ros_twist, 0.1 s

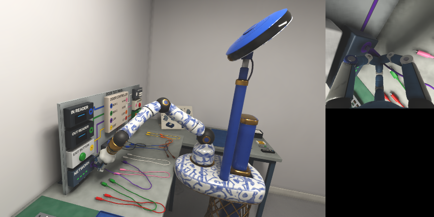R 635 279 82, 56 -9 -83, -83 -6 -55, 0, tips 0 -7 131, 8 3 135, -8 3 135. Base. Camera 136 1055 663, 19 -95 -24, -97 -22 8

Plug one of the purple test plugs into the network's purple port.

twist: {linear: {x: -0.024, y: 0.002, z: 0.007}, angular: {x: 0.00, y: 0.00, z: 0.00}}
gripper: {position: 0.014}
thumb: {thumb_x: 0.000, thumb_y: 0.000, thumb_z: 0.000}
index: {index_x: 0.000, index_y: 0.000, index_z: 0.000}
middle: {middle_x: 0.000, middle_y: 0.000, middle_z: 0.000}
cmd_vel: {linear: {x: 0.004, y: -0.001}, angular: {z: -0.01}}
